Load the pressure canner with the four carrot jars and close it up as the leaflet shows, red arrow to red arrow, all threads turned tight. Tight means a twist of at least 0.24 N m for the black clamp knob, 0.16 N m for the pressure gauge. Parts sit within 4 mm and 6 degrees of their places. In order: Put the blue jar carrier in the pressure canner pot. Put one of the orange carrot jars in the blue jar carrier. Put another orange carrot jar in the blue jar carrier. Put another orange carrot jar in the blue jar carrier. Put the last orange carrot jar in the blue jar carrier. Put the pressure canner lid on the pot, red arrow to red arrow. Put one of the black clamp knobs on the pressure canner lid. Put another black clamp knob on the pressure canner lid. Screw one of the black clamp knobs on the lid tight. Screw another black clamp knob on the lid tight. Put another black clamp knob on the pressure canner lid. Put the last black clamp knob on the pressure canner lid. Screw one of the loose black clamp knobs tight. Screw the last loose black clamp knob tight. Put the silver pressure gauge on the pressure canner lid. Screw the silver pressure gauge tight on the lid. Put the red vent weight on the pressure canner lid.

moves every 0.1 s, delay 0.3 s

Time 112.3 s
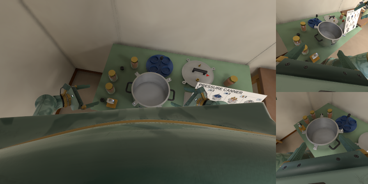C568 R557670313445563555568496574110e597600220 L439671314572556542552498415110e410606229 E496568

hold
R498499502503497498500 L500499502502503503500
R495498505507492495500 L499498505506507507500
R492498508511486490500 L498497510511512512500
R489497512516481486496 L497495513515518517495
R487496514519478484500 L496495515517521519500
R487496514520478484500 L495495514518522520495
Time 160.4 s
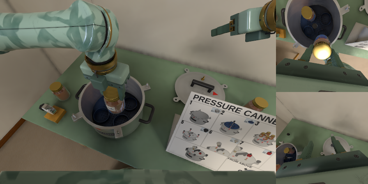C556 R568560347482568571597500524060e629549265 L481589305500600500594500465055e408539303 E500556

hold
hold
hold
hold
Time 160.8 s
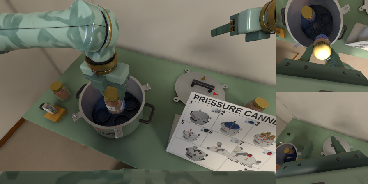C556 R568559347482568571597500524060e630549266 L481589305500600500594500465055e408539303 E500556

L500510499
L501523499500501500500
L500536499
L499545499
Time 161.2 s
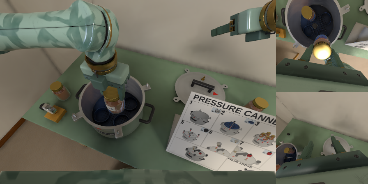C556 R568559347482568571597500524060e630549266 L481589305500600500594500465055e408539303 E500556

L499548499
L500547499
L500538499
L500525499
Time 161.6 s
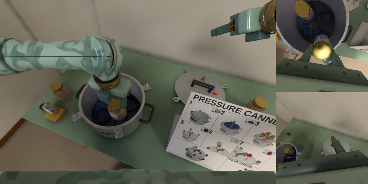C556 R568559347482568571597500524060e630549266 L481606305500600500593499464055e408550302 E500556

L500512499
hold
hold
hold
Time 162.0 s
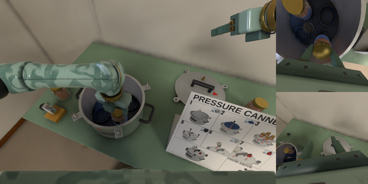C556 R568559347482568571597500524060e630549266 L481621305500600500593499465055e408563299 E500556

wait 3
L500502501
L501505502499500501500
L501507501
L500509500
L499510500e499512494
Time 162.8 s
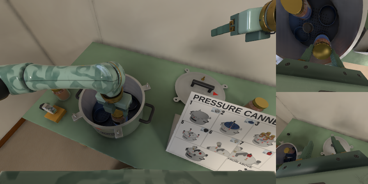C556 R568559347482568571597500524060e630549266 L481622305500600500593499464055e408564298 E500556

L499511499e499513494
L500512499e500510495
L500511500e500507497
L500508500e500505497
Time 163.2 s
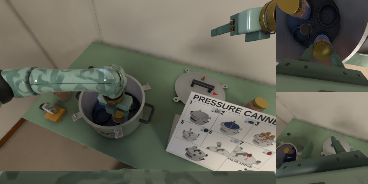C556 R568560347482568571597500524060e630549266 L481626306500600499593500464055e409567297 E500556

L500507499e500505498
Le500502499
hold
L500499500
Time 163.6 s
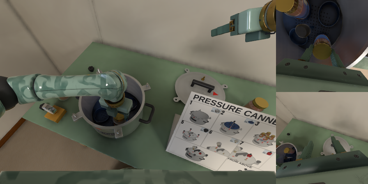C556 R568560347482568571597500524060e630549266 L481632306499600499593500465055e409571295 E500556

hold
L500500499500500500513
hold
hold
L500500500
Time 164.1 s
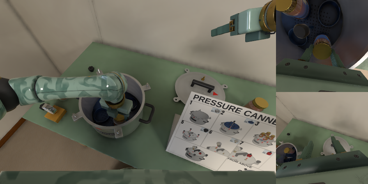C556 R568560347482568571597500524060e630549266 L481633306500600499594500465055e410572295 E500556

L500498500
L500487500
L499474500
L496461502
L491454504500499500503
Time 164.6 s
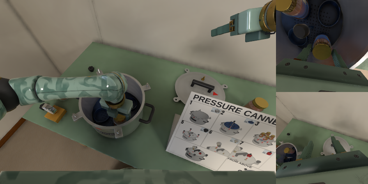C556 R568560347482568571597500524060e630549266 L481633306500600499594500465068e410572295 E500556

L479459510500498500500
L466471516500497500500
L458482521500496500500
L455492522500496500503
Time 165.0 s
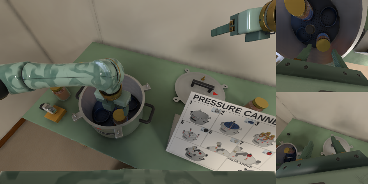C556 R568560347482568571597500524060e630549266 L479617307500600499594500465071e407561299 E500556

L453499523500496500500
L453503522500496500500
L453504523500496500500
L453504523500496500504
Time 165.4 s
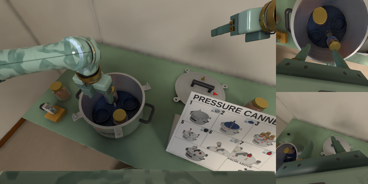C556 R568560347482568571597500524060e630549266 L463609315500600500595500470074e394554293 E500556

L454505522500496501500
L454505523501496501500
L453505524501496500500
L453505523501496500504
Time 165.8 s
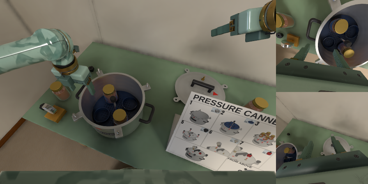C556 R568560347482568571597500524060e630549266 L442611325501600499597499476078e383554283 E500556

L454506522501496501500
L454510523501496501500
L456513522501496500500
L459516521501496500503
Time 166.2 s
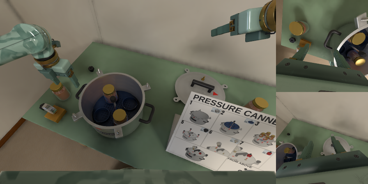C556 R568559347482568571597500524060e630549266 L422613336501600499598499481082e379554278 E500556

L468514517501497501500
L478511511501498501500
L490506505
hold
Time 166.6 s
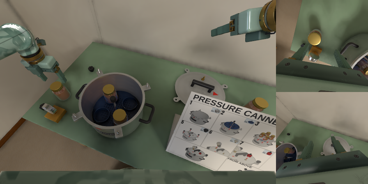C556 R568559347482568571597500524060e630549266 L403619345501600500599499487085e379556277 E500556

L500499500
L500499500
hold
hold
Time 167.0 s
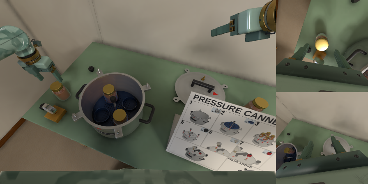C556 R568559347482568571597500524060e630549266 L397622348500600500599500489085e380557278 E500556

hold
L500509499500499500500
L500520497500499500492
L499527497
L499527498500500500493
L500523498
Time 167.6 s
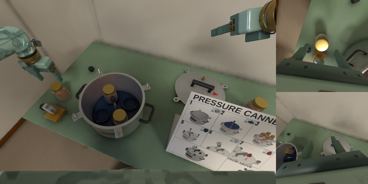C556 R568560347482568571597500524060e630549266 L397623348500600500599500490085e380558278 E500556

L500517499
L500509499
hold
hold
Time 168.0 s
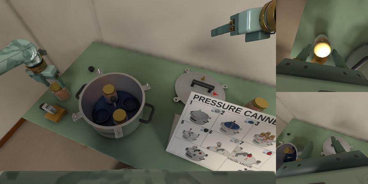C556 R568560347482568571597500524060e630549266 L397634347500600500599500490070e382563278 E500556

L500499500500500500460
L500499500500500500460
L501500500500500500460
L500500500500500500490
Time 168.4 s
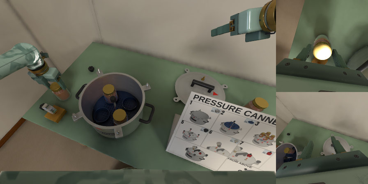C556 R568559347482568571597500524060e630549266 L397637347500600500599500490070e382564278 E500556

L500500500500500500490
L500500499500500500490
hold
hold
hold
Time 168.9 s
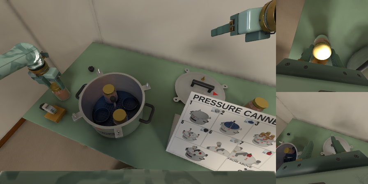C556 R568560347482568571597500524060e630549266 L397637347500600500599500490055e383564278 E500556

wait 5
L500487499
L502472498
L507456497500499500500
L512447494
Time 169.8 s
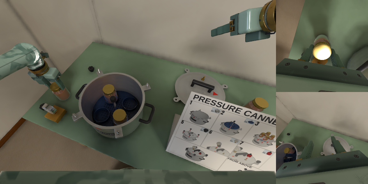C556 R568560347482568571597500524060e630549266 L397637347500600500599500490055e382564278 E500556

L516444492501499500500
L519446490500498499500
L524451487500498499500
L530455484
